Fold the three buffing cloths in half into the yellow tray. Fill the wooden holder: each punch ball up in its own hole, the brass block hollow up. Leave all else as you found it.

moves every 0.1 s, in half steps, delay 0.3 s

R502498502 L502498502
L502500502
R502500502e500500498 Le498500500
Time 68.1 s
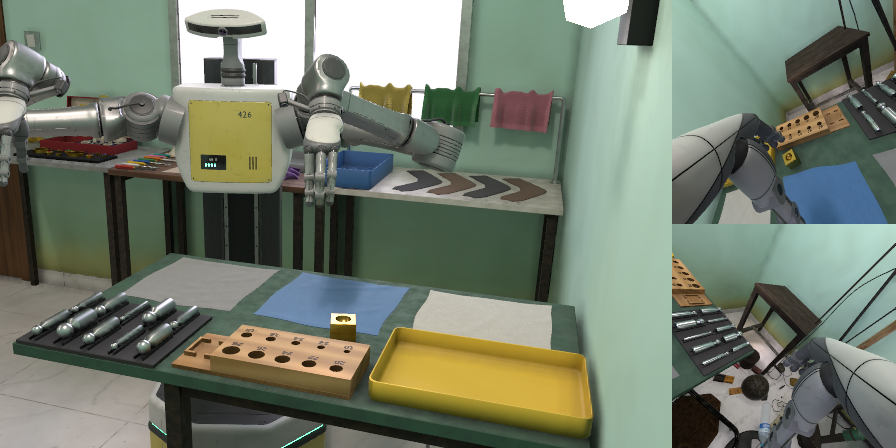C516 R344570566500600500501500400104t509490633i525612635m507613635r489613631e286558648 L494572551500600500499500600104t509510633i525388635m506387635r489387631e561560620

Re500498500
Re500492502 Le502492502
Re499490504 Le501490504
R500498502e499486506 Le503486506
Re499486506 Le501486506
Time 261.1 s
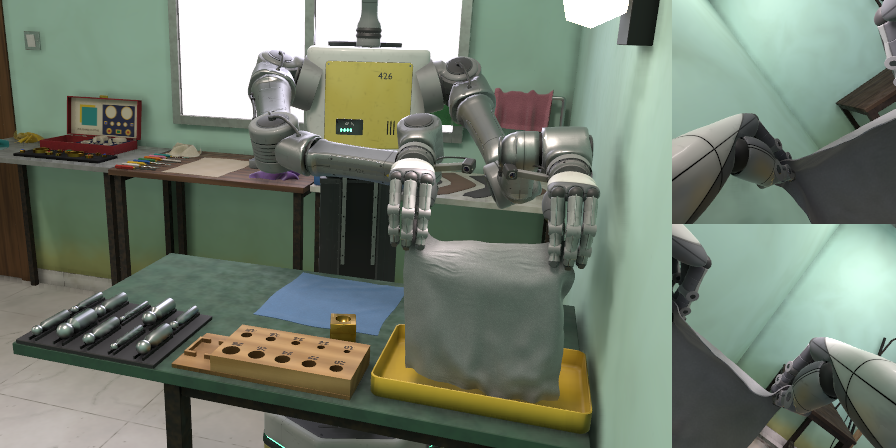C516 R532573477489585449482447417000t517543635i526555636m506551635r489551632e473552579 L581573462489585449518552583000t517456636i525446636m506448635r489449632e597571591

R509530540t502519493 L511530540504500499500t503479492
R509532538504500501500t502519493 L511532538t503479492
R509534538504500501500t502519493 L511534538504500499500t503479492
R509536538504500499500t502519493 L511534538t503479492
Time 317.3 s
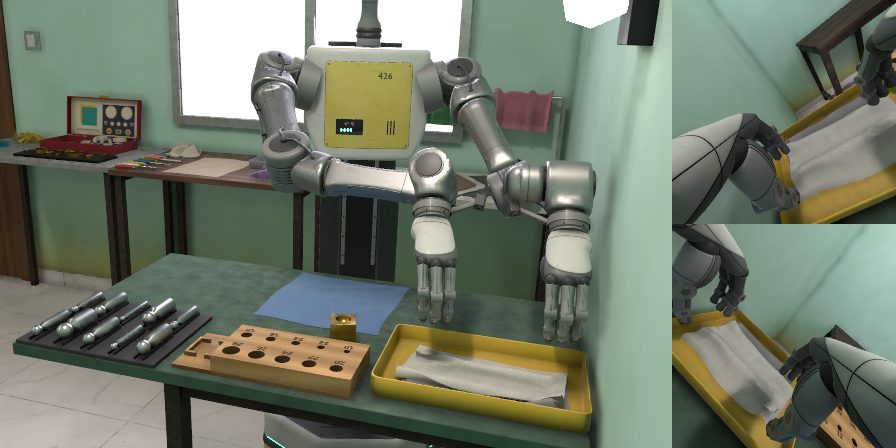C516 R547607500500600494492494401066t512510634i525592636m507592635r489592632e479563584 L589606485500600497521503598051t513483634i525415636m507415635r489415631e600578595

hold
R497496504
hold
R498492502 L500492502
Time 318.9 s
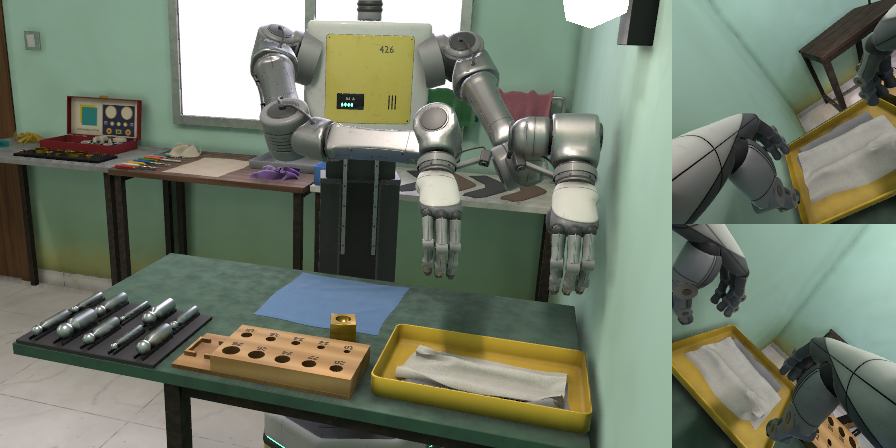C516 R548588502499600494492494401066t512510634i525592636m507592635r489592632e478546584 L590588486500600498521502598051t513483634i525415636m507415635r489415631e601562596

hold
R492496513t501503500i500497500m500497500r500497500 L492496513t500501500i500499500m500499500r500499500
R485498524t501505500i500495500m500495500r500495500 L486498524
R475500535t501505500 L479502535
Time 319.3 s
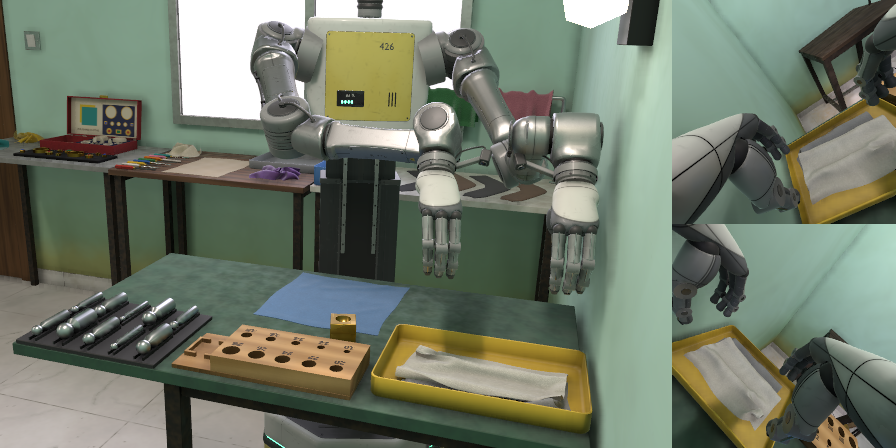C516 R548588502499600494492494401066t512510634i525592636m507592635r489592632e478545584 L590588486500600498521502598051t513483634i525415636m507415635r489415631e601561596

R470502544502502500500t500501500i500499500m500500501r500496500 L472502544500502500500
R464504556t500505500i500497500m500499500 L466506556
R457508565t500501500i500499500 L461506565500504502500
R449512574502502500500t500502500i500498500e435536517 L455510574
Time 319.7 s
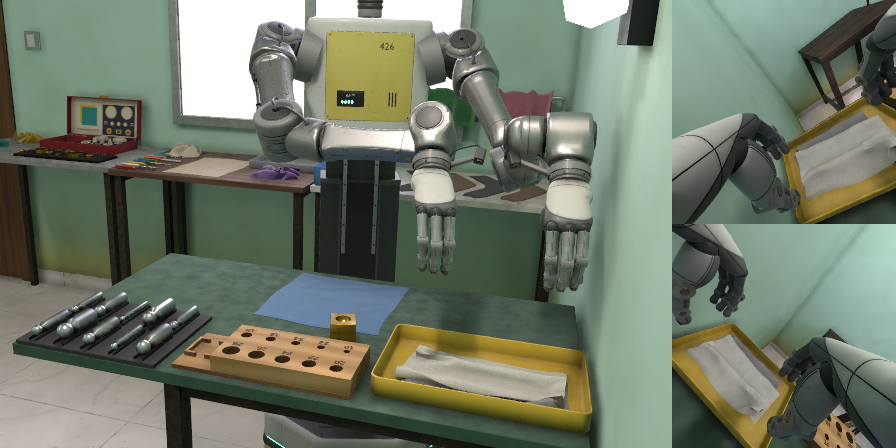C516 R545588505499600494491494401058t513514634i525588636m507588635r489588632e474548584 L588588490500600497521503598053t513483634i525415636m507415635r489414631e601565599

R444514581t500507500i500495500m500497500 L450512582
R441516587504502501500t500499500i500499500m500499500 L445516587502504500500
R441518589t500499500i500501500m500499500 L443518589
R443520591504502501500 L445520589502504500500
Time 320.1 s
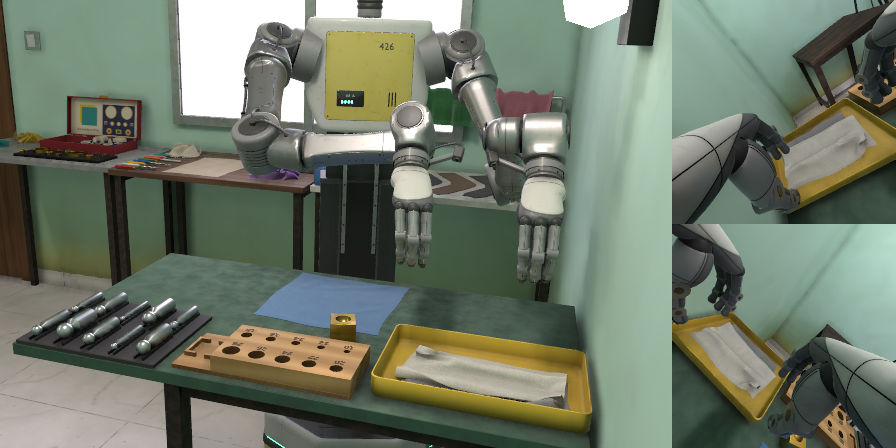C516 R537590518500600494490494401054t513516634i525586636m507587635r489586632e462556588 L581590502499600496522504597053t513483634i525414636m507414635r489414631e600575607

R443522589e438534538 L445522589
R441524589504502503500e438530540 L445522587502504500500e509534552
R441524587504502503500e440530542 L445524587e513530550
R443526589e443532549 L445524587e501532553
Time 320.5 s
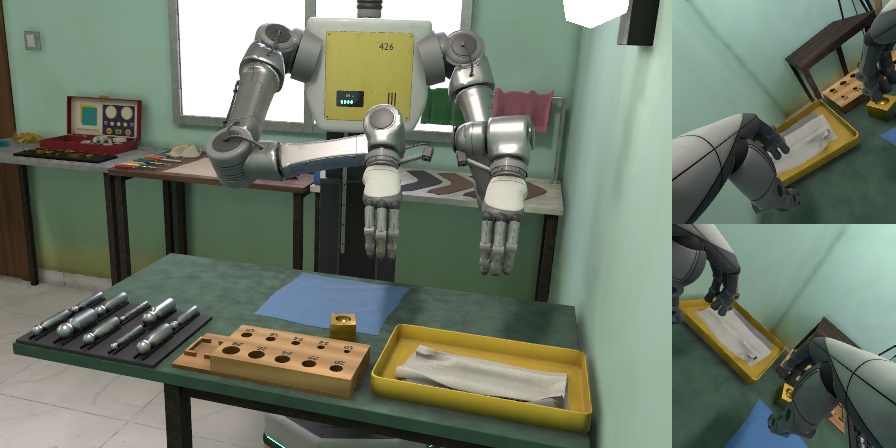C516 R526593535500600495489495401053t513517634i525585636m507586635r489586632e448565595 L570593520499600496524504597053t513483634i525414636m507414635r489414631e597587619

R443524589504502501500e444530551 L443524587502504500500e499528550
R443526589502504500500e444528555 L443526587e512522546
R443530587e446526557 L446530585502504500500e503522549
R445534587502502502500e445524561 L446534585
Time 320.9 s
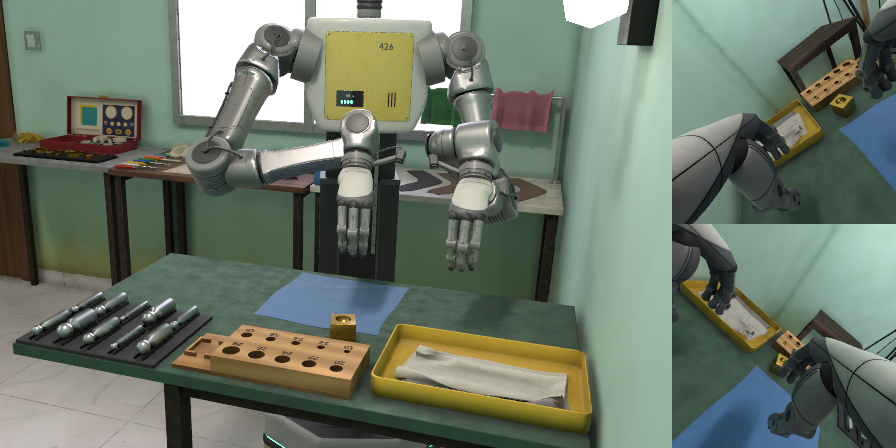C516 R514598553500600496488496401053t513516634i525586636m507586635r489586632e435572604 L559598537499600496526504597053t513483634i525414636m507414635r489414631e597594631

R446538585504502503500e444522565 L446536581502504500500e495520552
R451542578e449518563 L449540576e512512542
R456546569502502500500e451514562 L456544569e508512542
R464548558e458510555 L466548558
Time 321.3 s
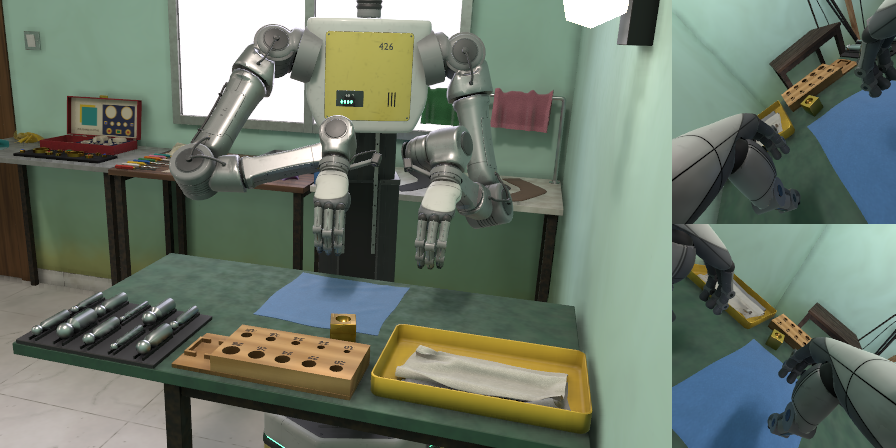C516 R503604571500600496486496401053t513516634i525586636m507586635r489586632e423577616 L548604555499600496528504596053t513483634i525414636m507414635r489414631e597600643

R471548546e467508548 L472546544
R479546533 L479544531
R487540522 L487540522502500500500
R492532515 L492532517
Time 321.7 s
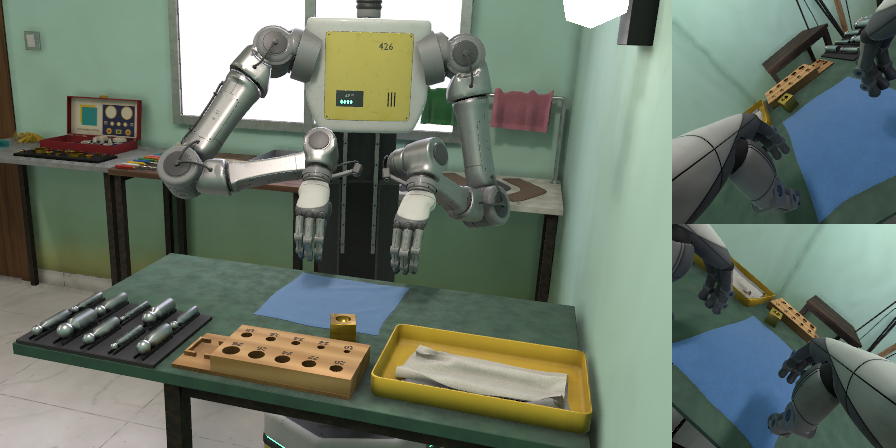C516 R494612584500600497485497401053t513516634i525586636m507586635r489586632e413580629 L540612567499600496529504596053t513483634i525414636m507414635r489414631e598603653

R494524511 L494524511
R497518508 L497518508
R499514504 L499514504
R502512502 L502512502
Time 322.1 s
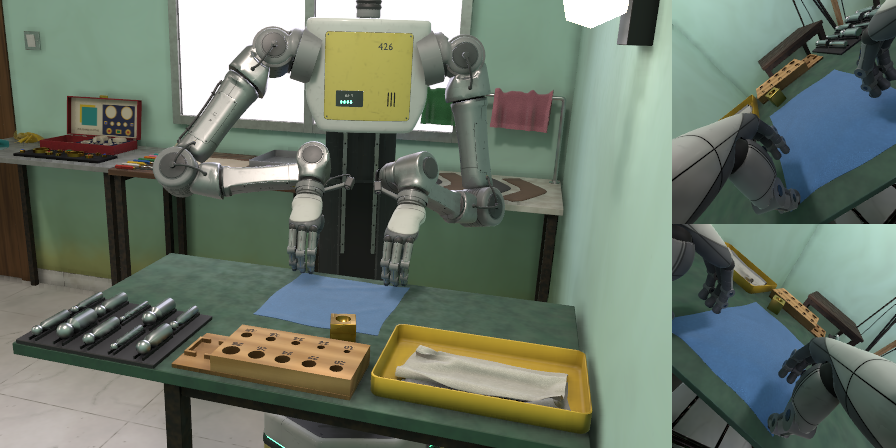C516 R490621590500600497485497401053t513516634i525586636m507586635r489586632e409582636 L536621573499600497529503596053t513483634i525414636m507414635r489414631e597605660

R502510500 L502512500
R502510502 L502510500
R500508502 L502508502
R500506502 L502504502
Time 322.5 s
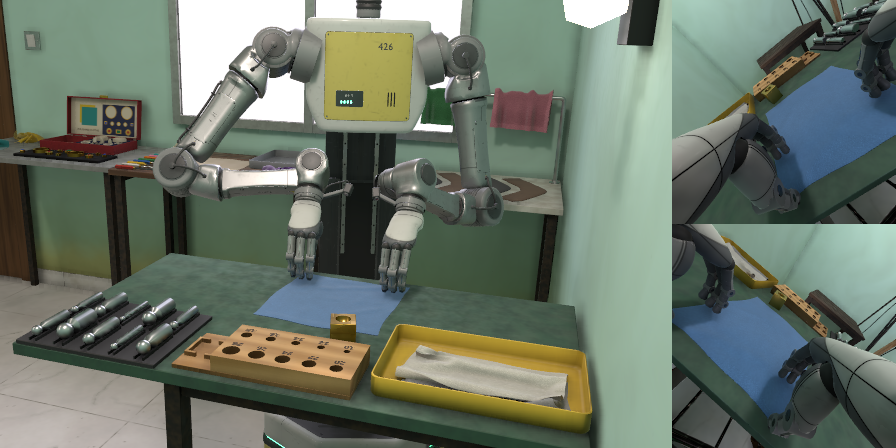C516 R490625591500600497485497401053t513516634i525586636m507586635r489586632e408582638 L535625574499600498529503596053t513483634i525414636m507414635r489414631e597605661

L502504502
hold
R502500500 Lt500501500
hold
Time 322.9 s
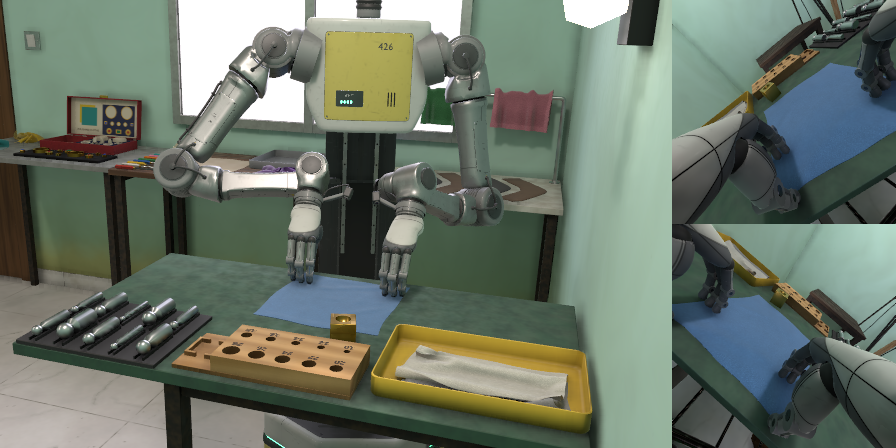C516 R490627591500600497485497401053t513516634i525586636m507586635r489586632e408583639 L535627574499600498529503596053t513483634i525414636m507414635r489414631e597605662

hold
R500500500t500502500i500498500m500499500r500498500 L500500500t500498500i500502500m500501500r500502500
R500500498498500502500t501505500i500495500m500495500r500495500e499496494 L498500498498500502500t501495500i500505500m500505500r500505500
R501500496i500495500r500495500e499494494 L499500496i500505500
R499500494i500495500m500495500r500495500e499496496 L499500494i500506500m500505500r500505500
R499502494498500500500t501505500i500495500m500495500r500494500e498498498 L499502494t501495500i500506500m500505500r500505500
R499502496t501505500i500494500m500495500r500494500 L499502496t501495500i500506500m500505500r500505500
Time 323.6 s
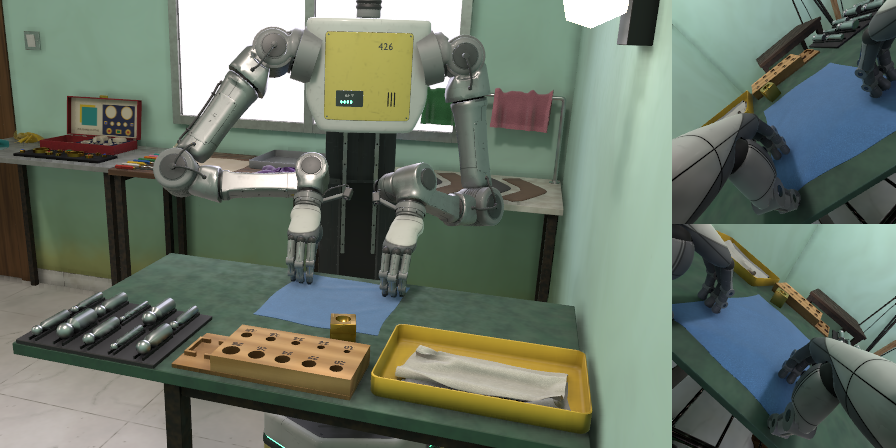C516 R490627591500600497485497401052t513516634i525584636m507584635r489584632e408583638 L535627574499600497529503596051t513484634i525416636m507416635r489416631e597605662

R499502496i500494500m500495500r500494500 L499502496i500506500m500505500r500505500
R497502494i500494500m500495500r500494500 L499502494t501493500i500506500m500505500r500505500
R497502492t501507500i500494500m500495500r500494500 L499502494i500506500m500505501r500505500
R497502494i500494500m500495500r500494500 L499502494t501492499i500506499m500505500r500505500
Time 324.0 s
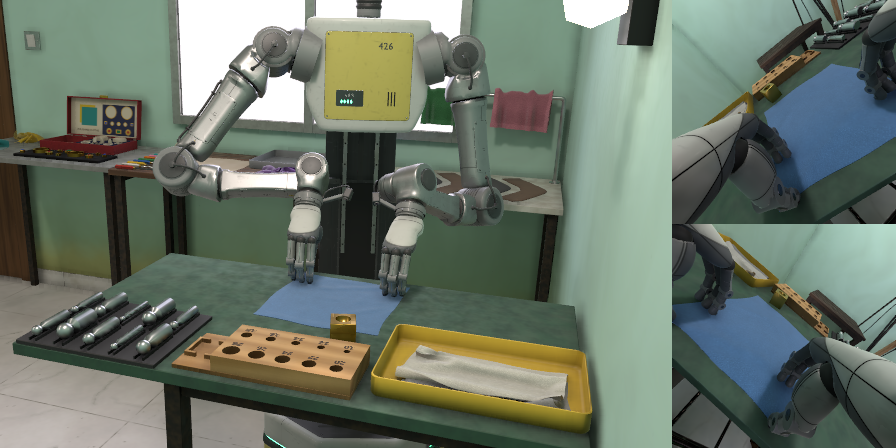C516 R489627589500600497485497401044t513517634i525577636m507577635r489577632e408582638 L535627573499600497529503596043t513482635i525424636m506423635r489423631e597605661

R497502494t501507500i500494500m500495500r500494500 L499502494t501491500i500506500m500505500r500505500
R497502494t501509500i500494500m500495500r500494500 L499502494i500505500m500506500r500505500
R499502494t502509499i500494499m500495500r500494500 L499502494t501492500i500504500m500505500r500505500
R499502494t502510499i500494499m500495500r500494500 L499502494t502489499i500506500m500505500r500505500
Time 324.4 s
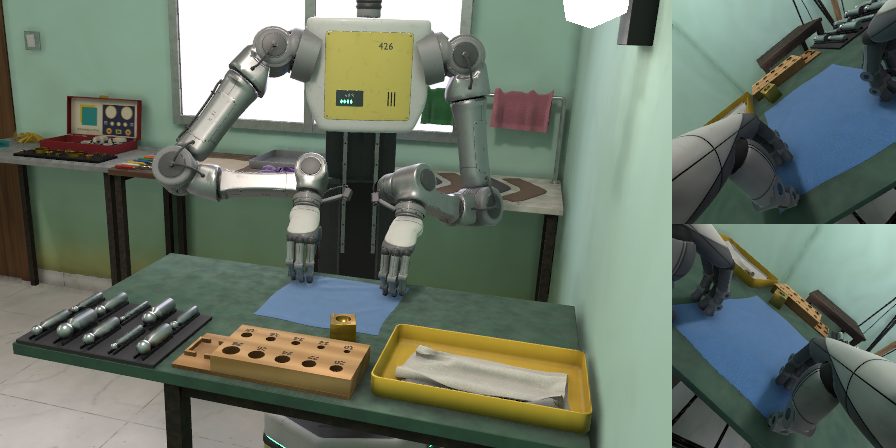C516 R489627588500600497485497401036t513518635i525570636m506571635r489569632e408581637 L534627572499600497529503596035t513481635i525431636m506429636r489429631e596605660

R499502494t502510499i500495500m500495500r500494500 L499502494t502489499i500505500m500506500r500505500
R497502494m500495500r500494499 L499502494t502489499i500505500m500505500r500506500
R499502494t501508500i500496500m500495500r500494499 Li500506500m500506500r500506500
R499502494t501508500i500495500m500495500r500494500 L501502496t501492500i500506500m500506500r500506500
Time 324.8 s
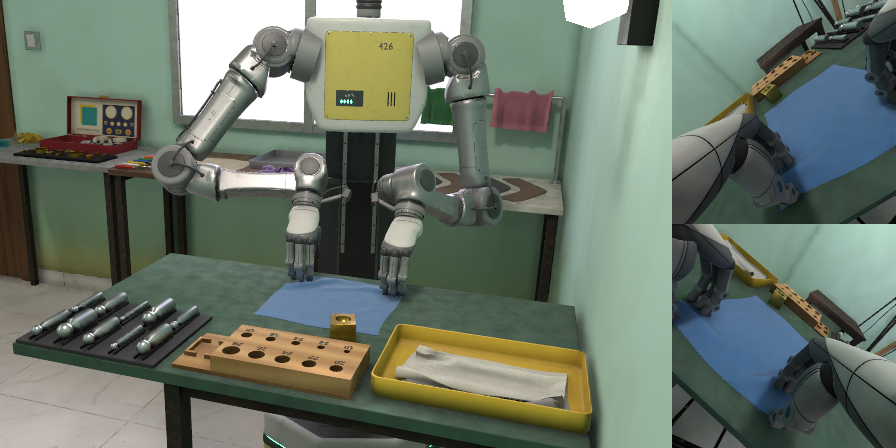C516 R489627587500600497485497401024t514523635i525562635m506565635r489562632e408581637 L534627571499600497529503596024t514476635i525437636m506435636r489435632e596605659

Rt502510500i500495500m500495500 Lt501493500i500506499m500506500r500506500
Rt502512499i500495500m500495500r500497500 Lt501492500i500505499m500506500r500506500
Rt502512499i500495499m500495500 Lt502490499m500505499r500505500
Rt502513499m500495500 Lt502489499
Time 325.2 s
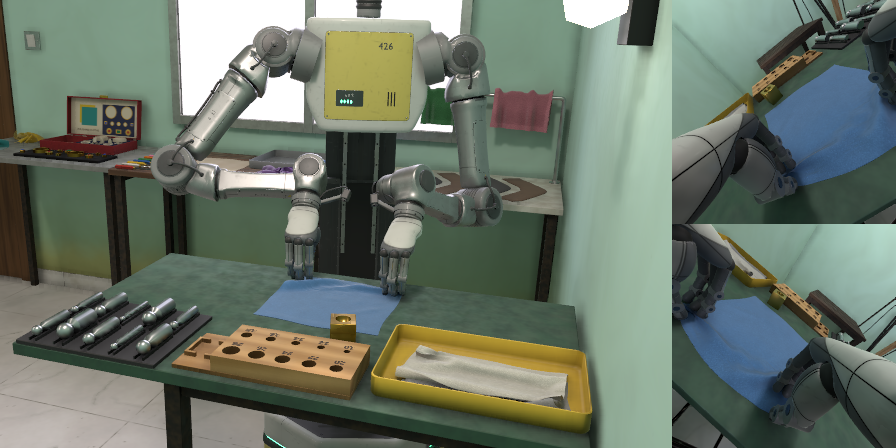C516 R488627586500600497485497401016t514525635i525557636m506559635r489555631e407581636 L533627570499600497529503596009t515469635i525444636m506442636r489442632e595605658

Rt502511499 Lt502488499
Rt502511499
Rt502512499 Lt501491498i500499500
Lt502486496i499502499m500504499
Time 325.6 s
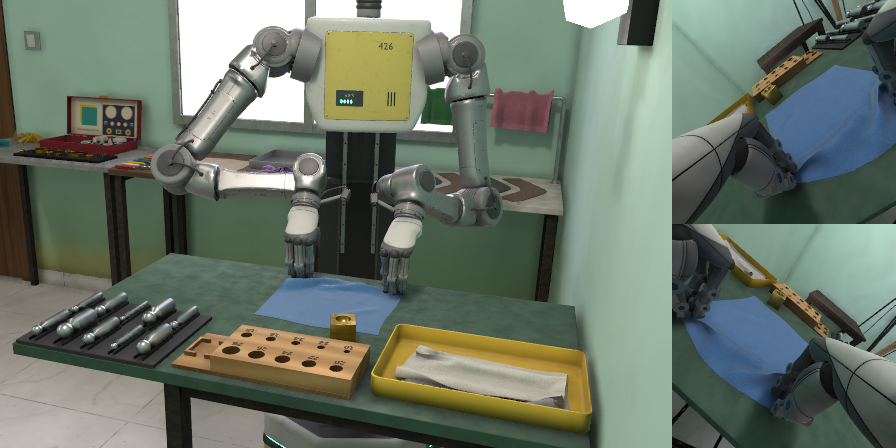C516 R488627586500600497485497401003t516533636i525551635m507553636r489552631e407581636 L533627569499600497529503596000t516465636i525450634m507447636r489448632e595605658

Rt502512499 Lt502481494i498505498m499505498
Rt502510497i499498499m500499499 Lt503478493i499505498m499506497
Rt502515495i498495498m500497498 Lt502480493
Rt503521493i497493497m500496498 Lt502481493
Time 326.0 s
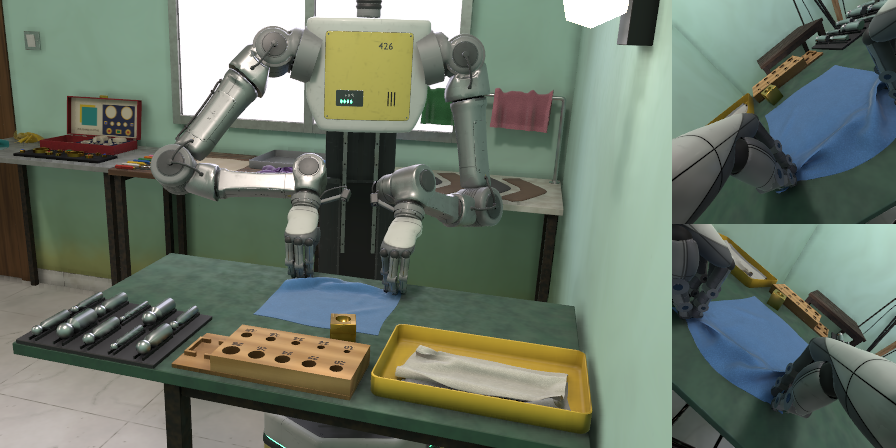C516 R488627586500600497485497401000t516538636i525551635m506551635r489552631e407581636 L533627569499600497529503596000t516462636i524451634m507447636r489449632e595605658

Rt503521493i498492497m499496498 Lt502482493
Rt502520493i498492497m499496498 Lt502482493
Rt502519493 L502504502t502482494
Rt502519493 Lt502482494
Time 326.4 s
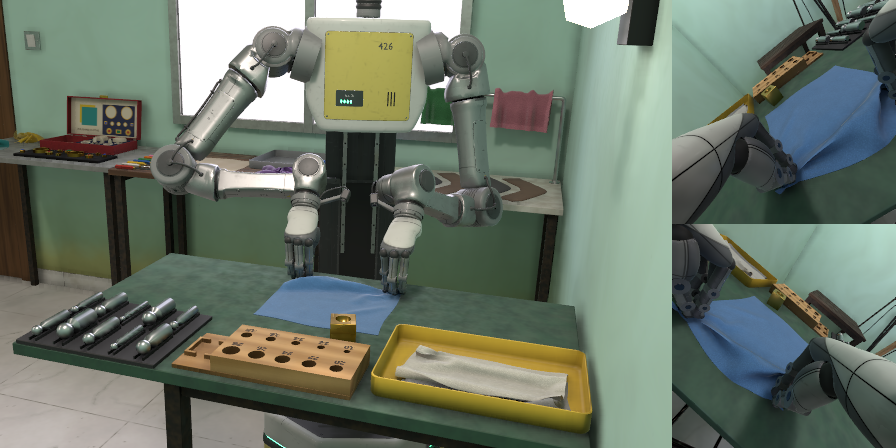C516 R488627586500600497485497401000t517542636i525551635m507551635r489552631e407581636 L533627569498600497529504596000t517458635i526451634m506447636r489449632e595605658

Rt502519493 Lt502482494
Rt502519493 Lt502482494
Rt502519493 Lt502482494
Rt502519493 Lt502482494
Rt502519493 Lt502482493
Rt502519493 Lt502482493
Rt502519493 Lt502482493
Rt502519493 Lt502482494
Rt502519493 Lt502482494
Rt502519493 Lt502482494
Rt502519493 Lt502482494
Rt502519493 Lt502482493
Rt502519493 Lt502482493
Rt502519493 Lt502482493
Rt502519493 Lt502483494
Rt502519493 Lt502483494
Rt502519493 Lt502482494
Rt502519493 Lt502482494
Rt502519493 Lt502482494
Rt502519493 Lt502482494
Rt502519493 Lt502482493
Rt502519493 Lt502482493
Rt502519493 Lt502483493
Rt502519493 Lt502483494
Rt502519493 Lt502483494
Rt502519493 Lt502483494
Rt502519493 Lt502482494
Rt502519493 Lt502482494
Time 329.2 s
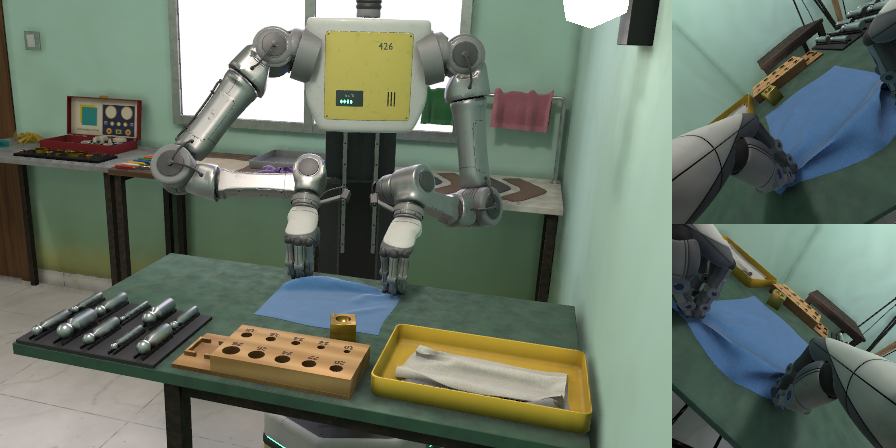C516 R488627586500600496485496401000t517543635i525551635m506550635r489552631e407581636 L533627569499600496529504596000t517458635i526451634m506447636r489449632e595605658

Rt502519493 Lt502482494
Rt502519493 Lt502483494
Rt502519493 Lt502483494
Rt502518493i497493497m500497498 Lt502483494
R500498500502500500500t501508496i499502500m501505500r499507501 L503502505t502483494
R502496502t498491499i501515502m501516501r500515501 L503500505t502483494
R502492502502500500500t497481499i501525501m501525501r500525500 L503500505t502483494
R503488505t497481500i501522501m500518500r500519499 Lt502483494
R501484504i499516499m499514500r500512499 L503498505t502483494
R502482502m499506500r500505500 L501498504t502483494
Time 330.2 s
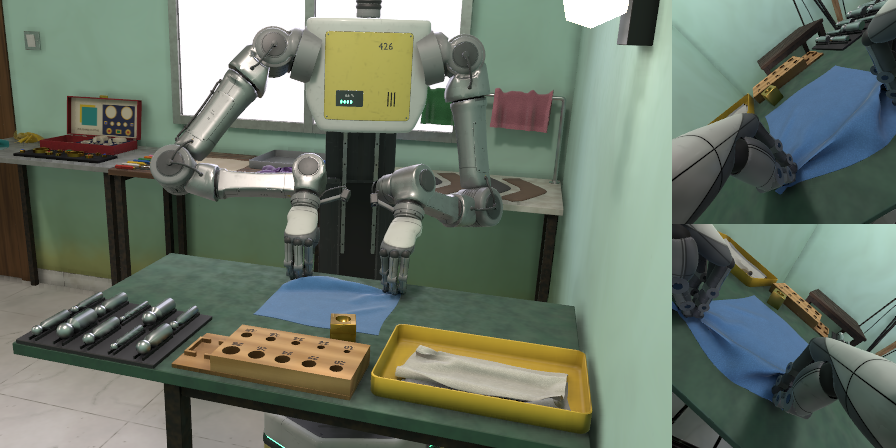C516 R488627586500600498485498401002t517541634i525557636m507560635r489562632e407580636 L533626569498600497529504596000t517458635i526451634m506447636r489449632e595605658

R500478498r500502500 Lt502483494
R499476494e496488483 L502498502t502483494
R496476487 L502494500t502483494
R496480485 L500492500t502483494
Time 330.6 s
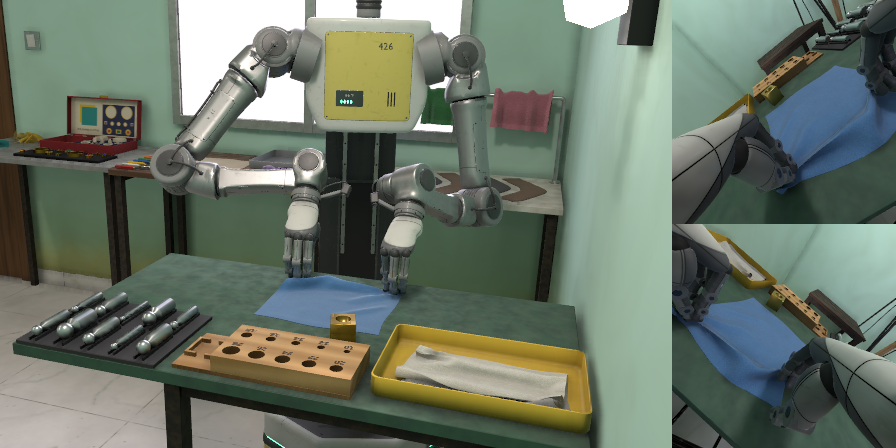C516 R488624586500600498485498401038t514524634i525578636m506578635r489578631e407580636 L533626569499600497529503596000t517457635i526451634m506447636r489449632e596605658

R496484483 L498490498t502483494
R496490483 L498488498t502483494
R496494485 L500486498t502483494
R497496490 L500486498t502483494
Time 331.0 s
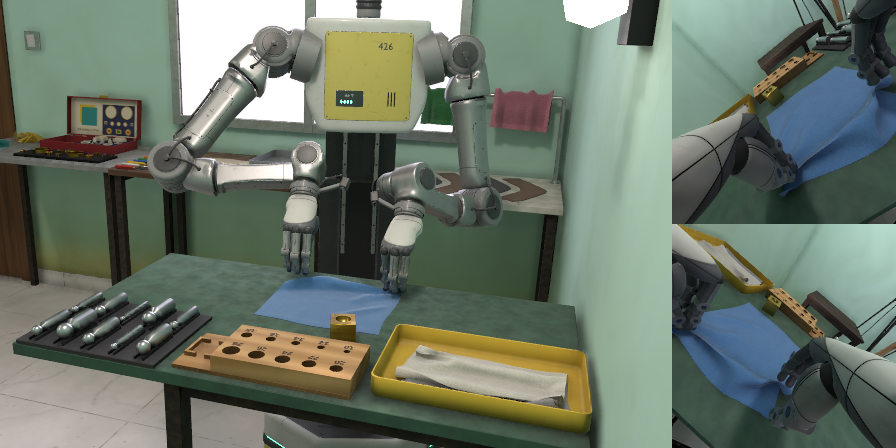C516 R487619583500600498485498401038t514523634i525578635m506578635r489579631e407578633 L533625569499600497529503596000t517457635i526450634m506447636r489449632e595605658

R499498494 L500488498t502483494e511494481
R499498496 L500490498t502483494e517492478
Lt502483494e514494484
Lt502483494
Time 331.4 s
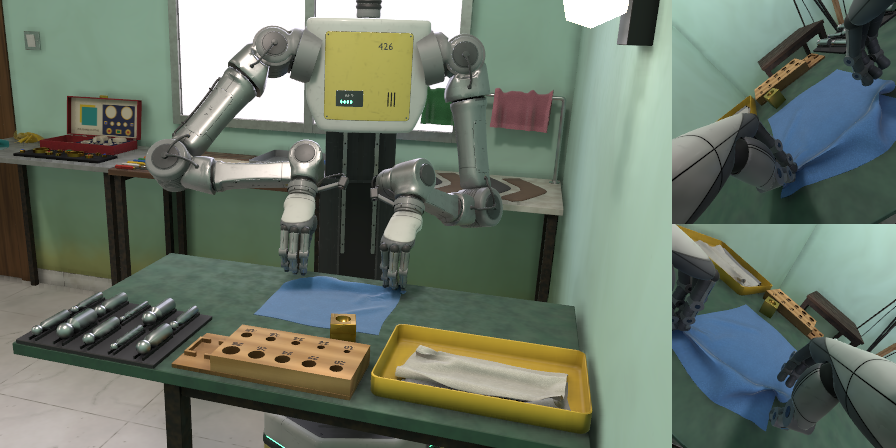C516 R486618580500600498485498401038t514523634i525578635m506578635r489579631e406577631 L533623568499600497529503596000t517457635i526450634m506447636r489449632e595605656

Lt502483494
Lt502483494
Lt502483494
Lt502483494
R504500501 Lt502484494
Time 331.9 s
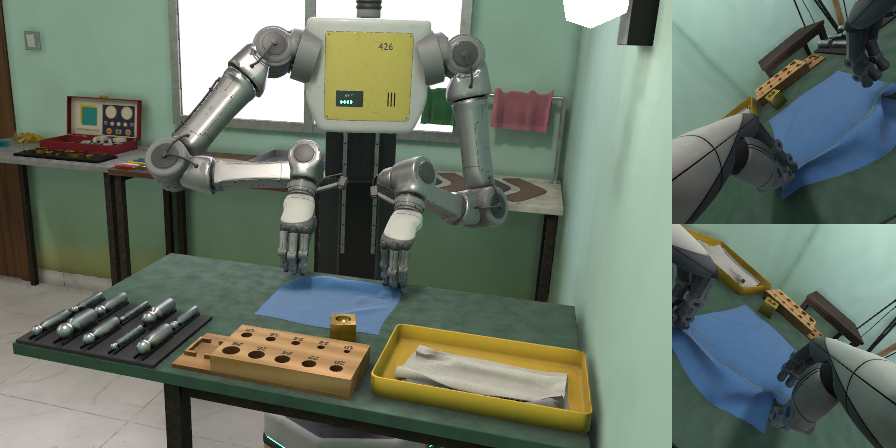C516 R486618579500600498485498401038t514523634i525578635m506578635r489579631e406576631 L533622568499600497529503596000t517457635i526450634m506447636r489449632e597604654

R506500499 L504500503t502484494
Lt502484494
Lt502484494
Lt502484494
Lt502484494
L500500500t501485495i497505498m500505498r500499500
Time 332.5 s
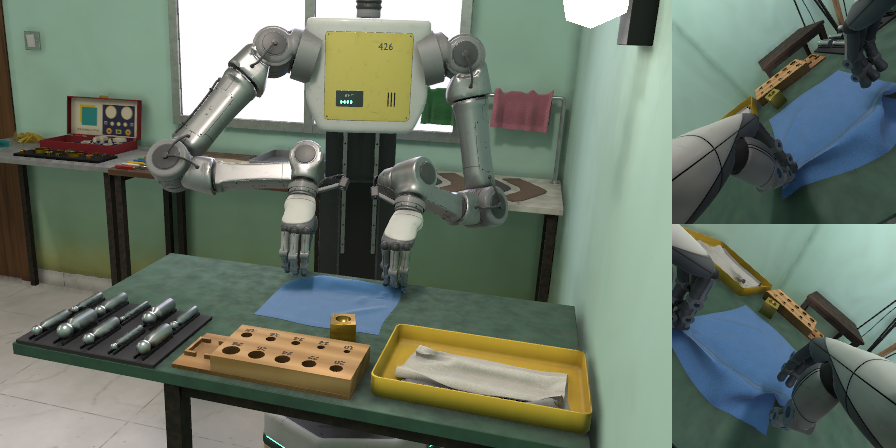C516 R487619579500600498485498401038t514523634i525578635m506578635r489579631e407577631 L533622568499600497529503596000t517457635i526450634m506447636r489449632e598604654

R503500496 L500500500502500498500t500496498i499496501m501495500r499491501
R505502493 L500500500t498511499i501480503m501484500r500482501
R507506491 L500502500t497519499i500476501m500479500r500473501
R507508491 Li500483499m500484499r500481500
R507508493 L500500500i499488498m499489499r500491499
R505510497 L500500500
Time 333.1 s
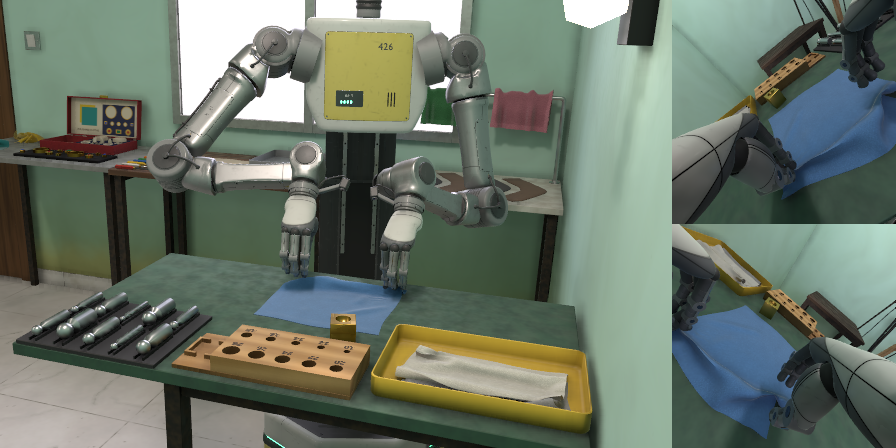C516 R487619578500600498485498401038t514523634i525578635m506578635r489579631e407577630 L533623568499600498529502596005t517460634i526440637m507438636r489436633e597603653

R502510498 Lm500497500r500500499
R502510500 L500502500
R502510500 L500502500
R502512502 L502504500
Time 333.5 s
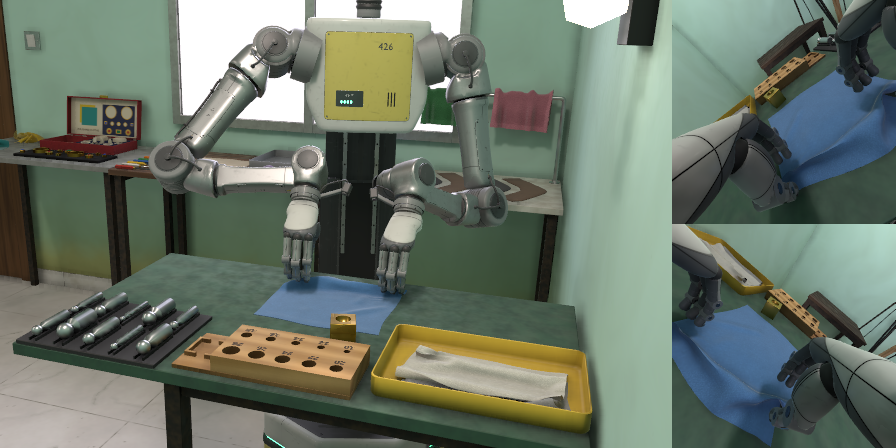C516 R488621576499600498485498401038t514523634i525578635m506578635r489579631e408578630 L533623567499600498529502596035t514475634i525424635m506423635r489423632e597603653

R502510502 L502504502
R502508502e498496498 L502506502
R500506502 L502508502
R500506500 L502508502
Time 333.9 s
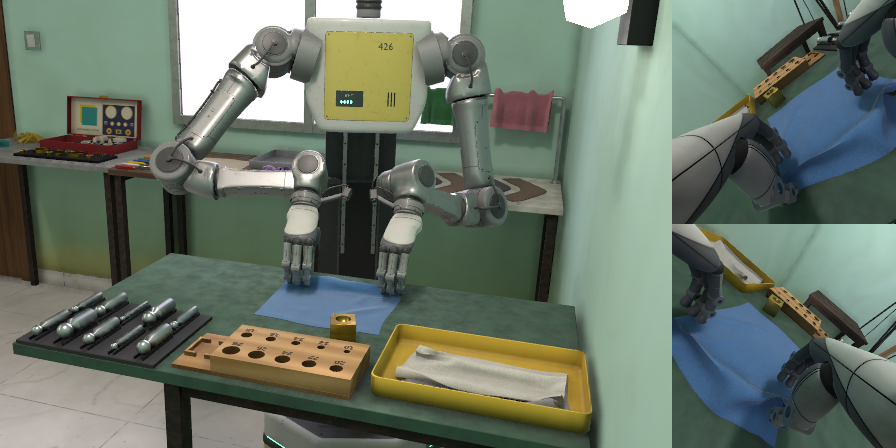C516 R488624576500600498485498401038t514523634i525578635m506578635r489579631e409578630 L533624567499600498529502596036t514476634i525423635m507423635r489422631e597603653

L502508502
R502502502 L500504502
R502502502 L500502502
L500502502
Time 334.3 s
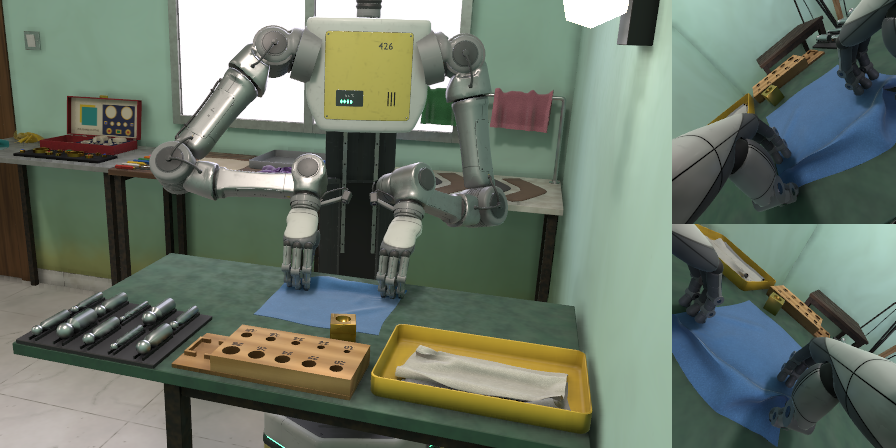C516 R488626576500600498485498401038t514523634i525578635m506578635r489579631e409578630 L533626567499600498529502596036t514476634i525423635m507423635r489422631e597603654

hold
hold
L502498500
hold
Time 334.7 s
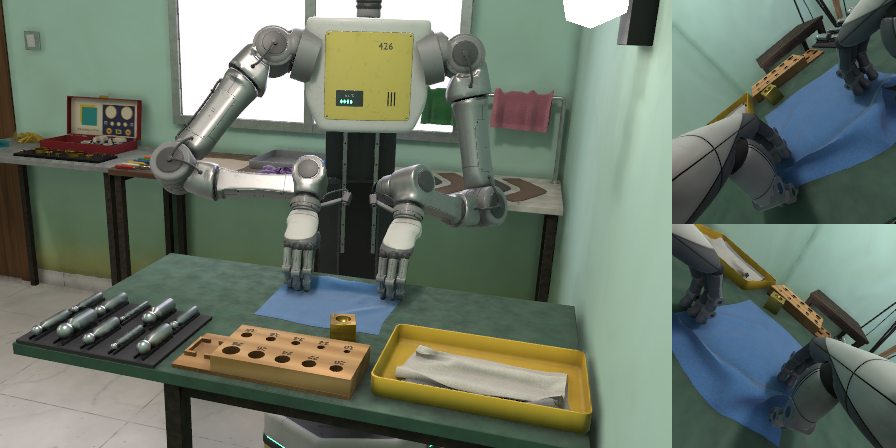C516 R488626576500600498485498401038t514523634i525578635m506578635r489579631e409578631 L533627567499600498529502596036t514476634i525423635m507423635r489422631e597604654

hold
R500500502t500502500i500499500m500499500r500499500 L502500502r500501500
R500502502t501506500i500495500m500495500r500496500 Lt501496500i500503500m500504500r500505500
Rr500495500 Li500504500
R502500500t501505500i500495500m500495500r500495500 Lm500504500r500505500
Rt501504500i500495500m500495500r500495500 Lt500497500i500504500m500505500r500505500
R500498500t501504500i500495500m500495500r500495500 Li500504500r500505500
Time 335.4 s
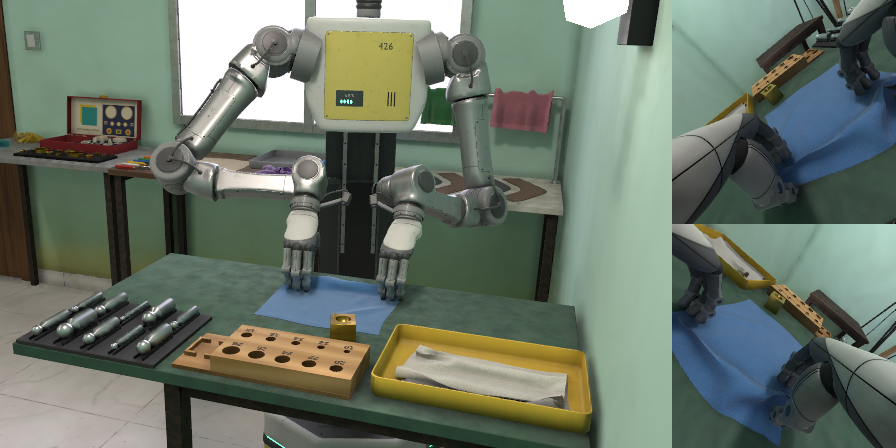C516 R488626576500600498485498401035t514525634i525577635m506577635r489577631e409578631 L533627567499600498529502596035t514475634i525424635m507424635r489424631e597604654

R500498500t501504500i500495500m500495500r500495500 Lt500497500m500505500r500505500
R500498500t501504500i500495500m500495500r500495500 Lt500497500i500504500m500505500r500505500
Rt501504500i500495500m500495500r500495500 Lt501497500i500504500m500505500r500505500
R500498500t501504500i500495500m500495500r500495500 Lt500497500i500504500m500505500r500505500
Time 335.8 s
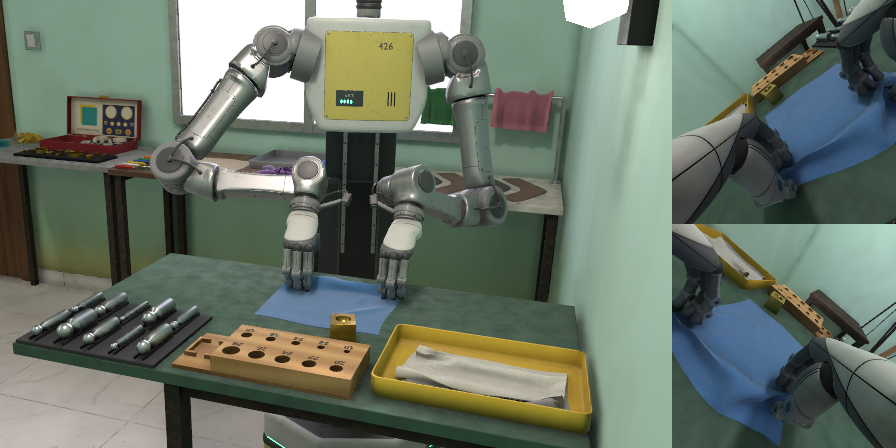C516 R488627576500600498485498401022t515531634i525570635m506570635r489571631e409578631 L533627567499600498529502596025t515471634i525429635m507430635r489430631e597604654

Rt501504500i500495500m500495500r500495500 Lt501497500i500504500m500505500r500505500
R500498500t501504500i500494500m500495500r500495500 Lt501497500i500504500m500505500r500506500
Rt501504500i500494500m500494500r500495500 Lt501496500i500504500m500506499r500506500
R500498500t501504500i500494500m500494500r500495500 Li500504500m500506499r500506500
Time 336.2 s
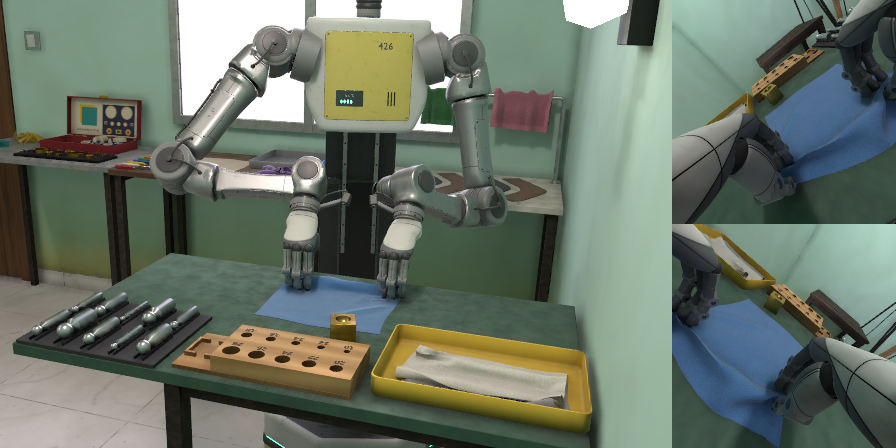C516 R488627575500600498485498401012t516536634i525564636m506564636r489565631e409578631 L533627567499600498529502596017t516468634i525434635m507435635r489437632e597603654

Rt501504500i500494499m500494499r500495500 Lt501496500i500504500m500506499r500506500
Rt501505500i500494499m500494499r500495500 Lt501496500i500504500m500505500r500505500
Rt501506500i500494499m500494499r500495500 Li500505500m500504500
Rt501505499i499497499m500497499r500496500 Lt501496500i500505500m500505500
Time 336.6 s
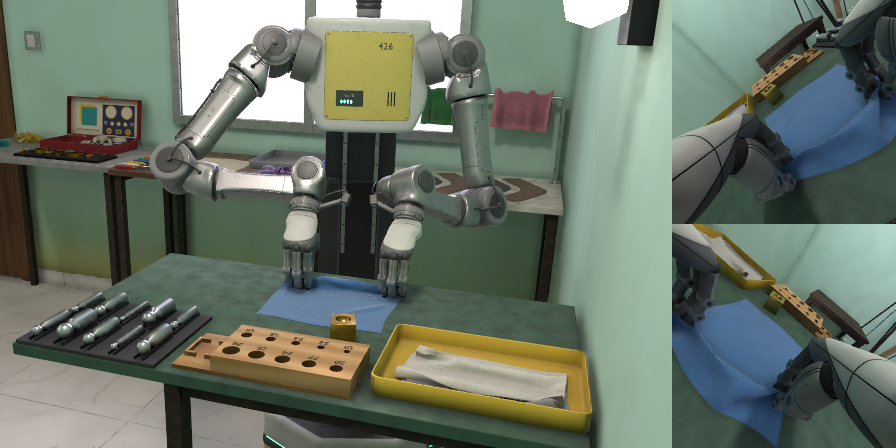C516 R488627575500600498485498401001t517540634i525558636m506558636r489558631e408578631 L533627567499600498529502596008t516464634i525438635m507441635r489444632e597604654

R502500502t502512496i498493497m500494497 Lt501496501i500505500m500505500
Rt502518493i497490496m500492496 Lt501495500i500505499
Rt502520493i497489496m499492496 Lt501493500i499505499m499501499
Rt502519493 Lt501495498i499502499m499503498
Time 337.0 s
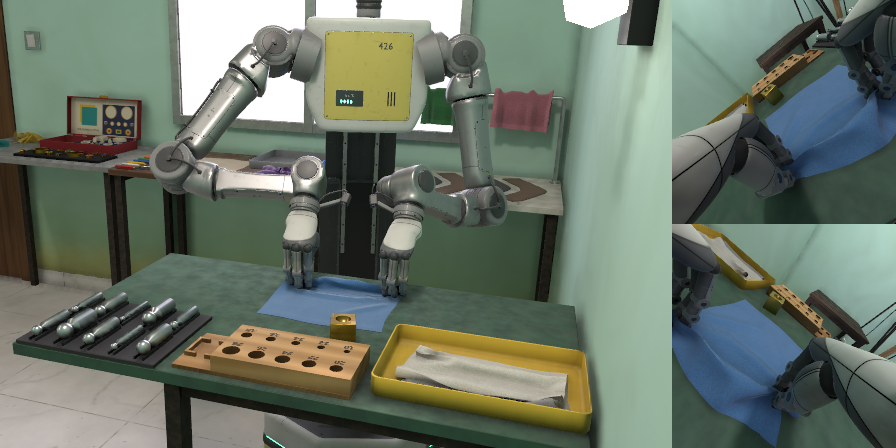C516 R488626575500600498485498401000t517540636i526555636m507556637r489553632e408578631 L533627567499600498529502596000t517461634i525444636m507445636r489448632e597603654

Rt502519493 Lt501489497i498505499m499505498
Rt502519493 Lt502484495i497508497m500507498
Rt502520493 Lt502481494i497510496m500507497
Rt502520493 Lt502481494
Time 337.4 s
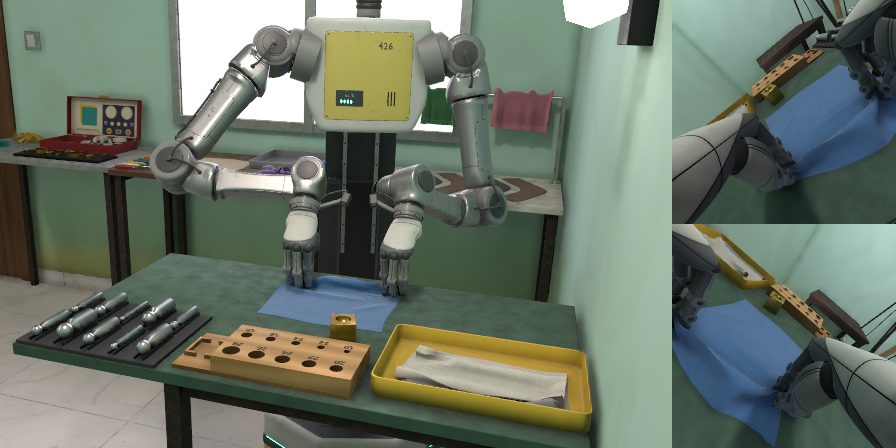C516 R488627575500600498485498401000t517540635i525553636m506556637r489552631e409578631 L533627567499600498529502596000t517460635i526445636m506446636r489449632e597603654

Rt502520493 Lt502481494
R502496500t502520493 L500498502t502481494
R502490500t502520493 L500490500t502481494
R502482498498500500500t502520493 L500482498t502481494
R500476498t502519493 L501472496498500502500t502481494
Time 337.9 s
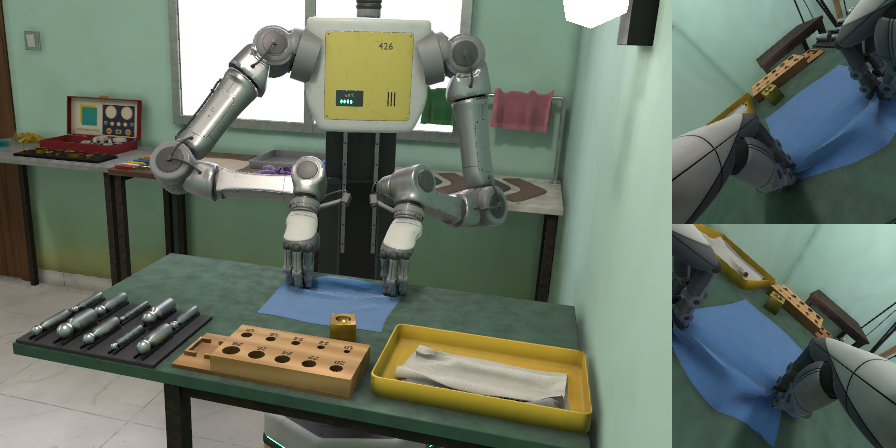C516 R488627575500600498485498401000t517540635i524553635m506556636r489552631e409578631 L533627567499600498529502596000t517460636i524447635m507447636r489449632e597603654

R501470494498500500500t502519494 L501464494t502481494
R503466492496500501500t502520494 L499460490496500501500t502481494
R504460486t502520494e503488478 L500454484496500501500t502481494i498509497
R503456482494500501500t502519493e502484474 L501450480494500501500t502481494
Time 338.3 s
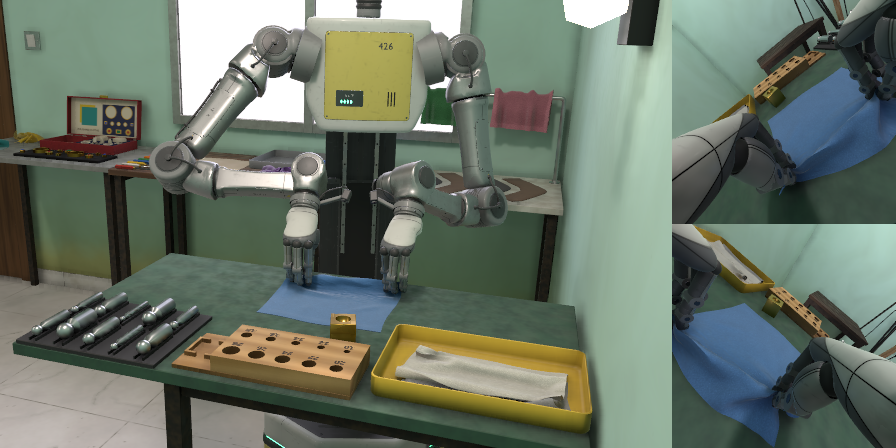C516 R488624574500600497485497401000t517540635i524553635m506555636r489552631e409578630 L533624567499600498529503596000t517460636i524447635m507447636r489449632e597603653

R503452476494500501500t502519493e502482472 L504444474494498501500t502481493
R505452477492500501500t502519493e506486475 L504444470494498501500t502481493
R508450475492500501500t502519493e510486473 L506442469492498503500t502481493
R510452475492500503500t502519493e512486471 L510444469492498503500t502481493
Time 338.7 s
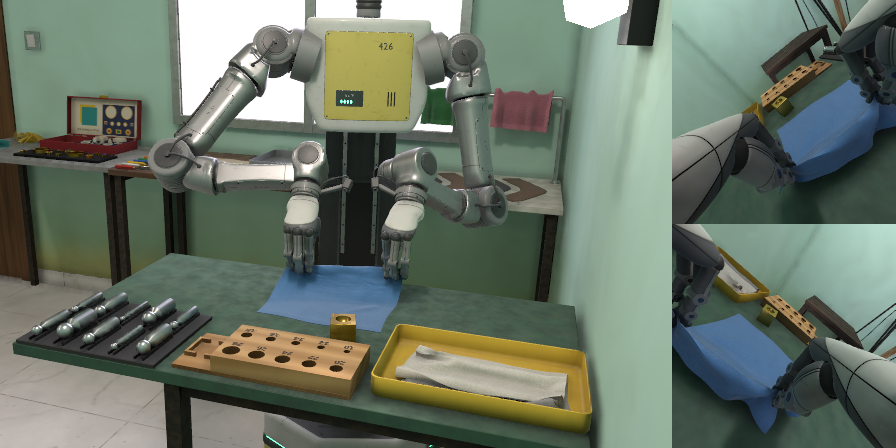C516 R489616571499600494485494401000t517541636i525554636m506555637r489552631e409575626 L533615563498600494529506596000t517459636i525446636m507447637r489449632e596602648

R516452474492500503500t502519493e517486468 L514442470492498503500t502481493
R520452474492500501500t502519493e521488467 L518444470492498503500t502481493
R524454473492500501500t502519493e525490467 L523446469490498503500t502481493
R526454473490500501500t502519493e529490466 L525448469490500501500t502481493
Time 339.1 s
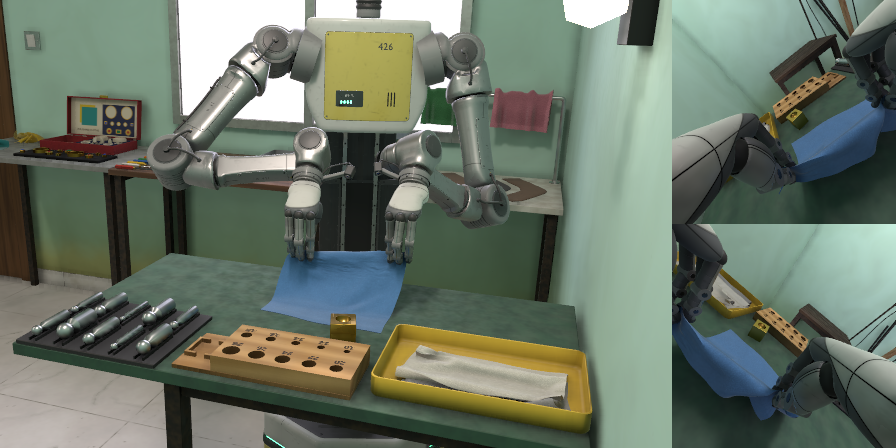C516 R489607566498599489485489402000t517541635i524554636m506555636r489552631e410572621 L534604556497599489527511596000t517459635i525446636m507447636r489449632e595600641

R528456472490500503500t502519493e531488464 L527450469492500501500t502481494
R530458472490500503500t502519493e533488464 L529452468492498503500t502481494
R532460470492500501500t502519493e535486465 L531454466492498503500t502481493
R536460471490500501500t502519493e537486465 L535456467490498503500t502481493
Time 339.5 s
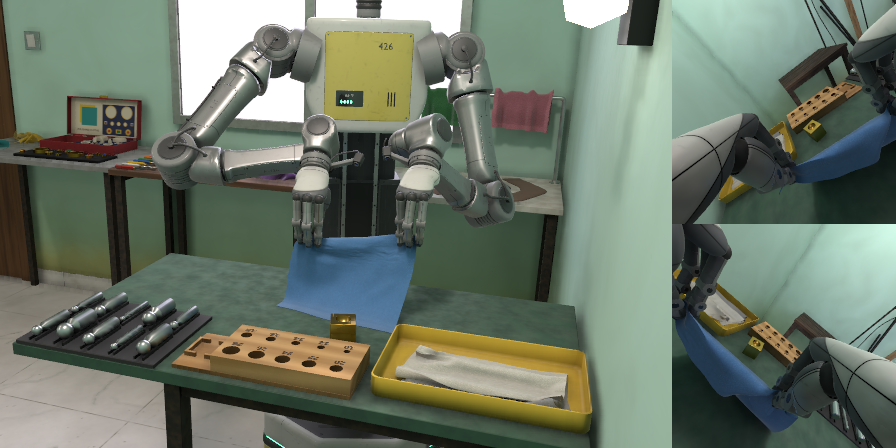C516 R494597560498599483485483403000t517541635i524554636m506555636r489552631e415570614 L538593549495598483526518595000t517459635i525446636m507447636r489449632e597596635

R537462469490500501500t502520494 L537458467490498503500t502481493
R539464469490500501500t502520494 L539460467490498503500t502481493
R541466469492500501500t502520493 L541462467492498503500t502481493
R542468472492500503500t502519493 L541464467492498501500t502481493
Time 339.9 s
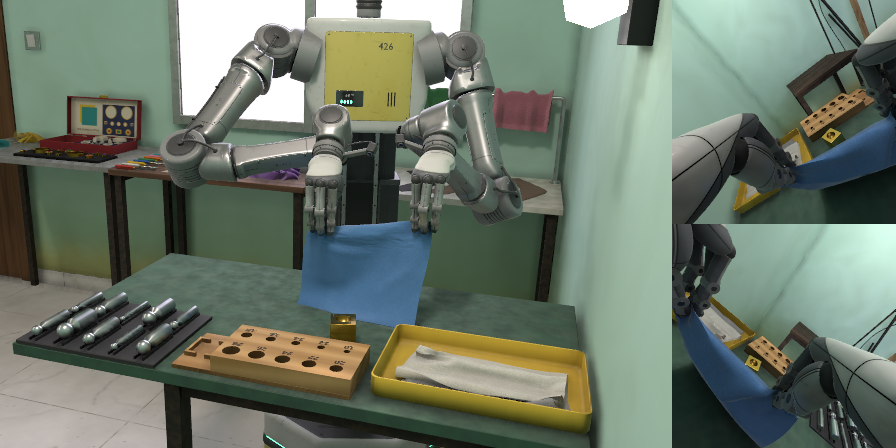C516 R500589553497597477485476404000t517540635i524553635m506555636r489552631e422568607 L544583542494597477525524594000t517459635i525446636m507447636r489449632e600593629

R540472473492500501500t502519493 L539468469492498501500t502481493
R538476475492500501500t502519493 L536472473492498501500t502481493
R533480478494500501500t502519493e532484476 L533478478494498501500t502481494
R529482482494500501500t502519493e527484478 L531480480494498501500t502481494
